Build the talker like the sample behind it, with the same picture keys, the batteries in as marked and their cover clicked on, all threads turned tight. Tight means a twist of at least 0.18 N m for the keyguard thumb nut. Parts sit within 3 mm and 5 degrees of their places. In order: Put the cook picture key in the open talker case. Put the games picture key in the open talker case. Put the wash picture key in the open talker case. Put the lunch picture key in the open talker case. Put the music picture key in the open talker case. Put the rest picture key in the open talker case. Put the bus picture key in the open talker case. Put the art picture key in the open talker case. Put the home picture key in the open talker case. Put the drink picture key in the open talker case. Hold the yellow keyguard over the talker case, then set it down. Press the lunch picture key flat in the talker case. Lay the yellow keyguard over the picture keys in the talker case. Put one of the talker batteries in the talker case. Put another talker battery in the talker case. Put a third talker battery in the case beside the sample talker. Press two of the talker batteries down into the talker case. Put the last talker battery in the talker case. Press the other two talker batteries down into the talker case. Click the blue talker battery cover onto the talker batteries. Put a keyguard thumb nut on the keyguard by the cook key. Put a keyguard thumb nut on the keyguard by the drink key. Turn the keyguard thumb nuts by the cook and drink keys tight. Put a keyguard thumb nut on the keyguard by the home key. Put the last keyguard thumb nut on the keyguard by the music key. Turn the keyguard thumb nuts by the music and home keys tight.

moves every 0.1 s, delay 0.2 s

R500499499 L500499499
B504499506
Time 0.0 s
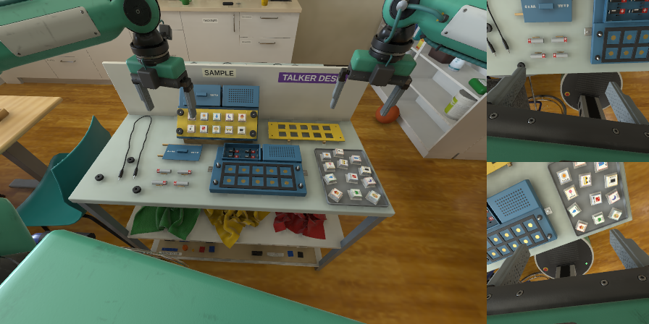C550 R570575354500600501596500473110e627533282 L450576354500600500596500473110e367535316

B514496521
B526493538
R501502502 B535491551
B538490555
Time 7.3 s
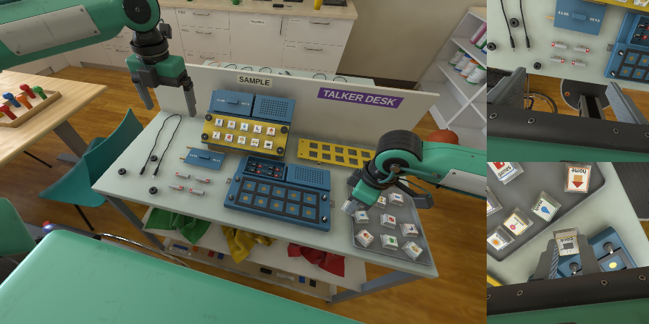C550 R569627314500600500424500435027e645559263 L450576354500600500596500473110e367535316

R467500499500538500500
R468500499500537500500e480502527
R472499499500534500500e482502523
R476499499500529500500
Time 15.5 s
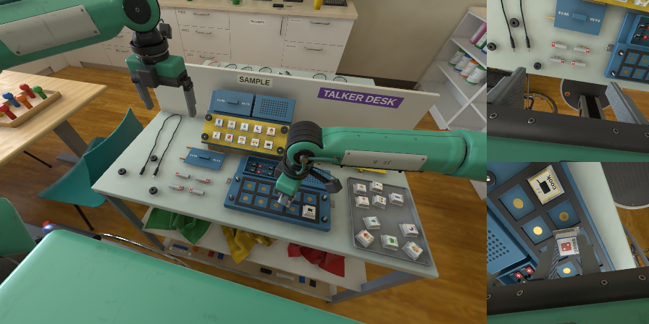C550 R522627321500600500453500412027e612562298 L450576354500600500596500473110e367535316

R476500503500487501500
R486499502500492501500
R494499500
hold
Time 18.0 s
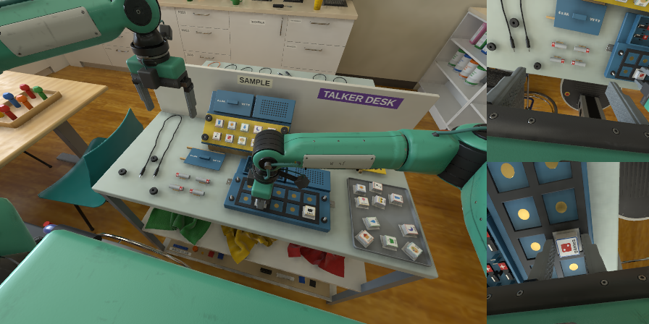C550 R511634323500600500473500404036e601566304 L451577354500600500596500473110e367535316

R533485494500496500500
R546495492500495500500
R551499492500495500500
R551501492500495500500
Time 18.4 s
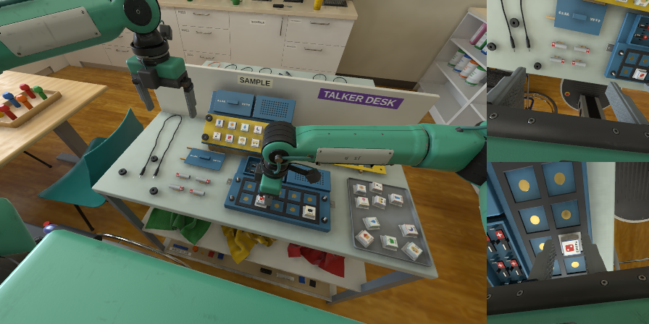C550 R520627322500600500477500403036e613562298 L451577354500600500596500473110e368535316

R550501492500495500500e540494467
R550501492500495500500
R551501491500494500500
R551501491500494500500
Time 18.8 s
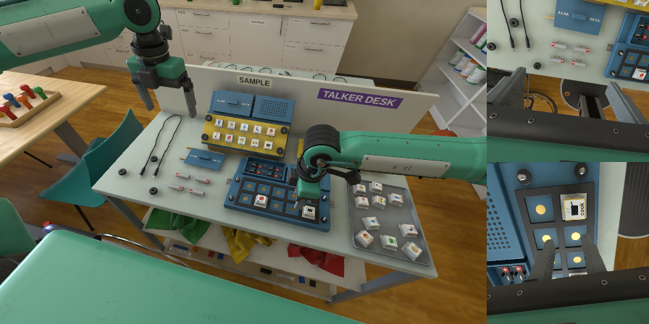C550 R541627319500600501484501401036e630559283 L450576354500600500596500473110e367535316

R551501492500495499500
R550501492500495499500
R550502492500495500500e524498458
R545504493500496500500e520497462
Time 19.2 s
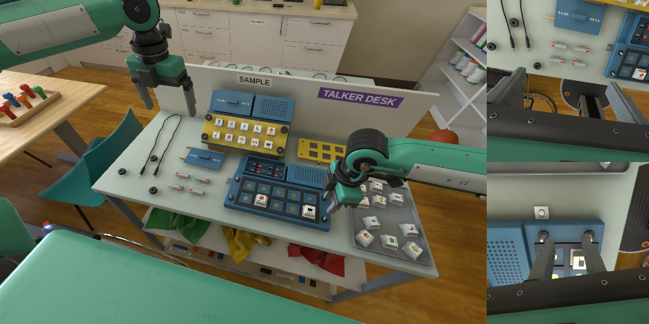C550 R563627315500600501492501400036e643559265 L450576354500600500596500473110e367535316

R538505494500496500500
R529506496
R519506497500498499500
R509503498
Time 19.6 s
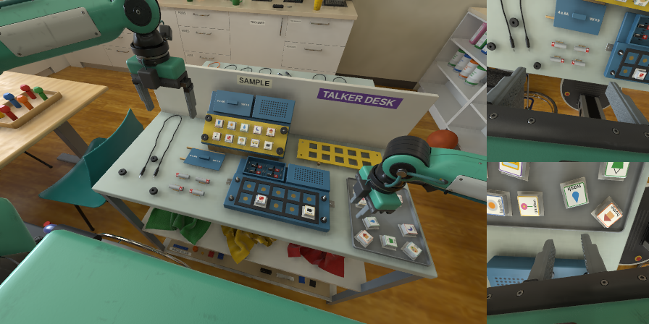C550 R581630313499600500499500400036e650560251 L450577354500600500596500473110e367535316

hold
R500499499500500500500
hold
hold
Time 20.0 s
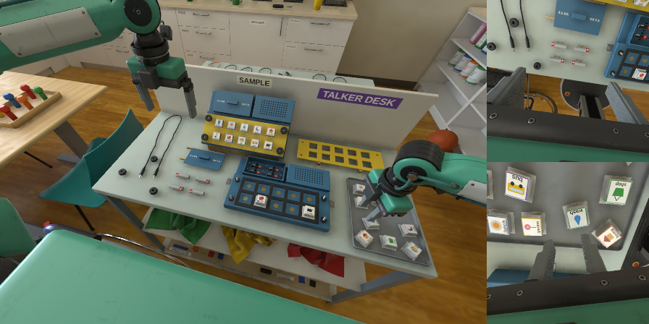C550 R585632312500600500500500400036e651560249 L450577354500600500596500473110e367535316

hold
hold
R499500499
hold
R499499499
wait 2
R508500494500499500500
R516500488500498500500
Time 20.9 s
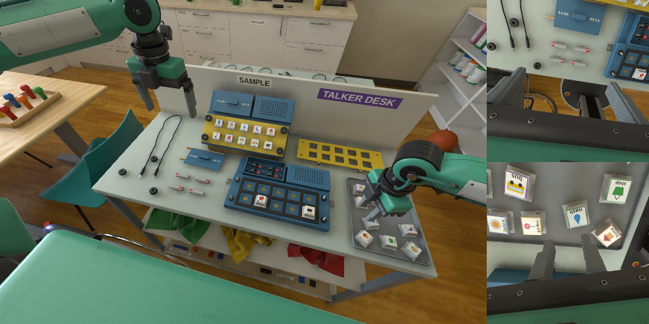C550 R584632312500600500500500400036e651560249 L450577354500600500596500473110e367535316

R517499487500498500500
R512499491500498500500
hold
R501500499
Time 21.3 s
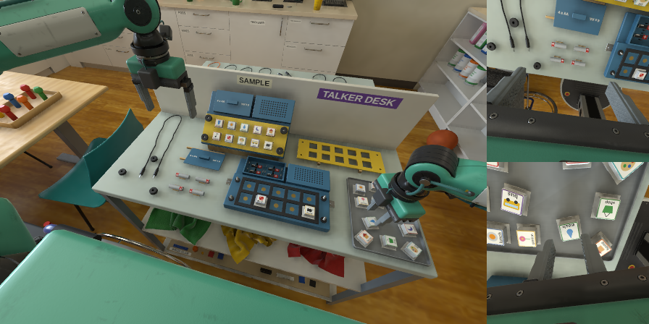C550 R590632308500600500503500400036e653560242 L450576354500600500596500473110e367535316

hold
hold
R500507498
R500514498
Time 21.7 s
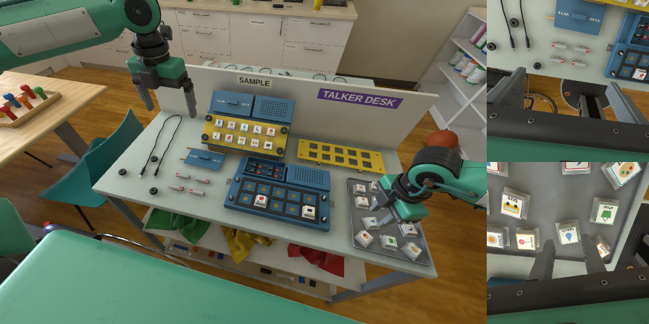C550 R591632308500600500503500400036e654560241 L450577354500600500596500473110e367535316

R500517499
R500514500
R500509499
R500503499500500500484
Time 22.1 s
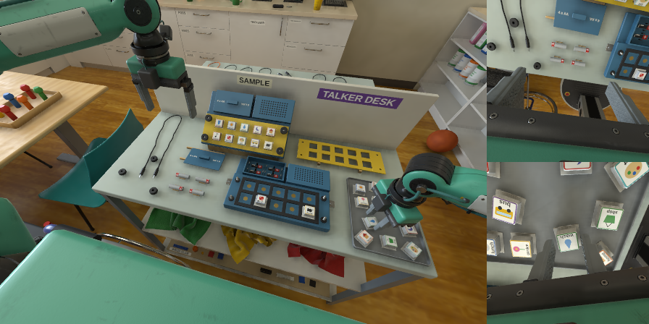C550 R591638308500600500503500400036e653563242 L450577354500600500596500473110e367535316

hold
hold
hold
R499496499
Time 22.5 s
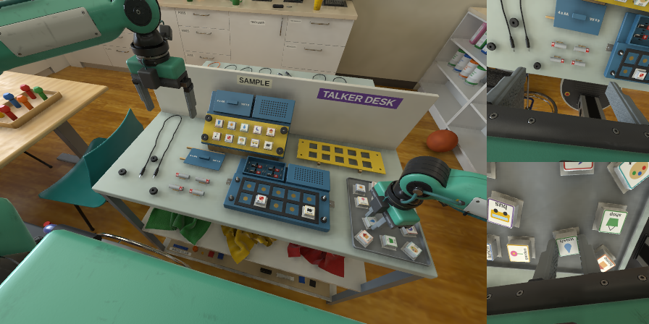C550 R591639308500600500503500400027e653563242 L450577354500600500596500473110e367535316

R499484499
R497472500500502500504e501488500
R489469503500509500500e498487509
R478475507500518500500e493491522
R465486512500528500500e487498536
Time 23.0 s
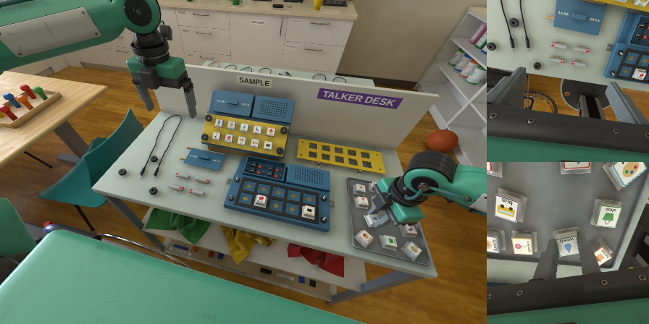C550 R590632308500600500501500400027e653559243 L450577354500600500596500473110e367535316

R457495515500535500500e482499545
R453499516500538500500e477502549
R452499516500539500500
R452500516500539500500
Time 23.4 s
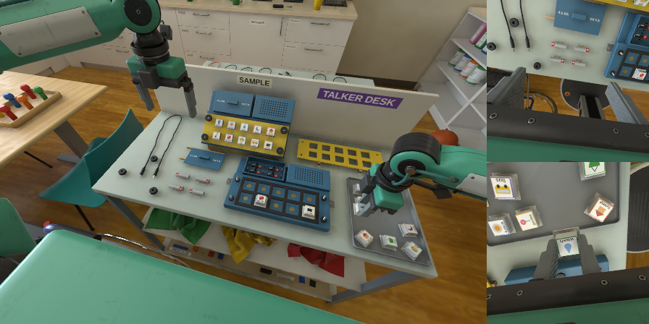C550 R575627313500600500459500409027e646558260 L450576354500600500596500473110e367535316

R452500516500539500500
R452500516500539499500
R453500516501539499500
R453500516501539500500
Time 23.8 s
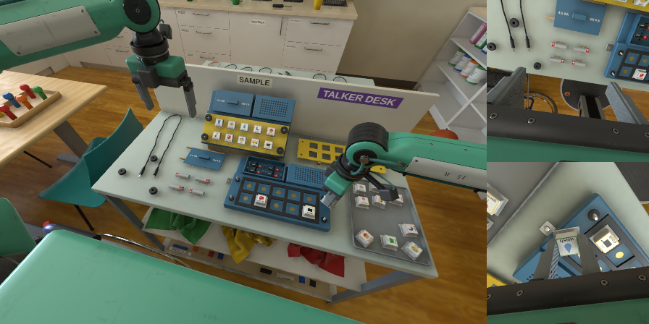C550 R554626321500600500416500446027e633560279 L450576354500600500596500473110e367535316

R454499516501539500500e462504534
R459499514500535500500e465501529
R465500511500529500500
R476500507500520500500
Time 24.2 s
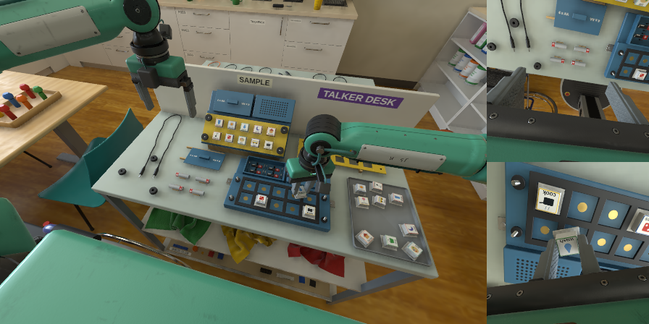C550 R534627328500600500400500499027e618562294 L450577354500600500596500473110e367535316

R486498504501512500500
R494499501501506501500
hold
hold
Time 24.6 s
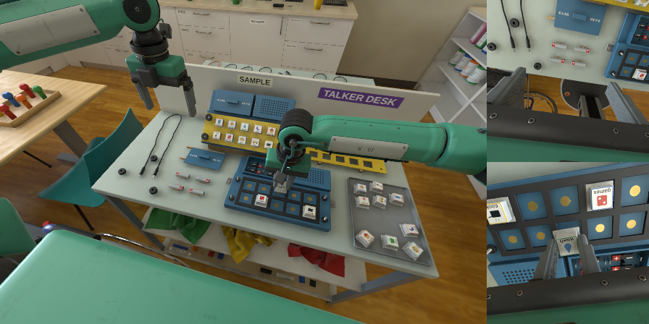C550 R525626332500600500403500525027e611562298 L451576354500600500596500473110e367535316

hold
hold
hold
R502499499
hold
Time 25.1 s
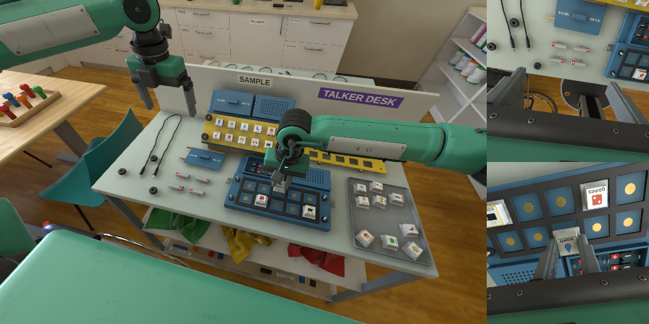C550 R525627332500600500403500526027e611563298 L450576354500600500596500473110e367535316

hold
hold
R501507498
R501515498500501500500
R501517498
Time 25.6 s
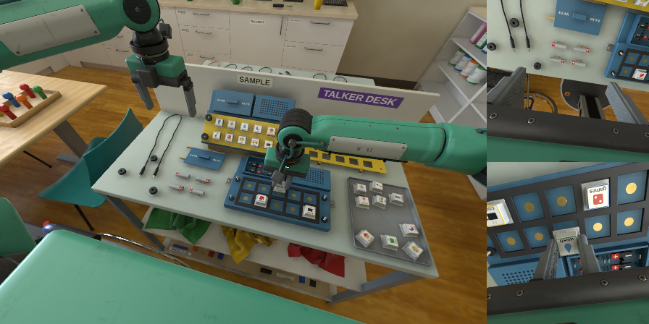C550 R525627332500600500403500526027e612563298 L450576354500600500596500473110e367535316

R500513498
R500507499
hold
hold
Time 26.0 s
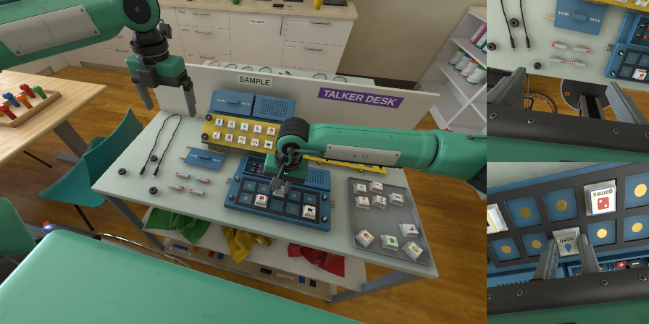C550 R525633331500600500404500527027e611566298 L450576354500600500596500473110e367535316

hold
R501500499500500499510
R501500499500500499509
hold
hold
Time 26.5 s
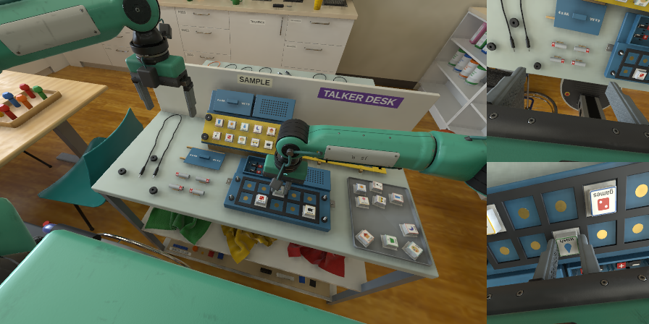C550 R525633332500600501404500527037e611566298 L450576354500600500596500473110e367535316

R502492498
R506480499
R518477501
R536486502
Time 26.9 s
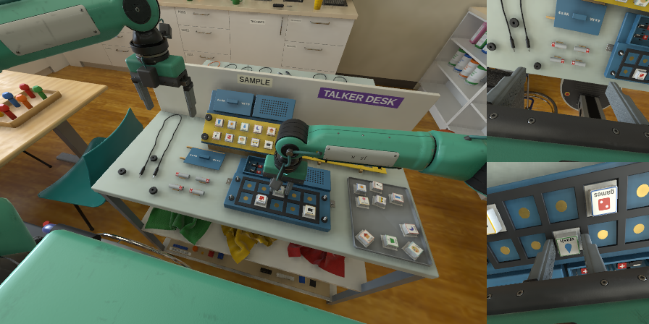C550 R526631331501600500404500527036e612564298 L450576354500600500596500473110e367535316

R550496502500501501500
R555500503
R554501503500501500500
R553501503e528496471
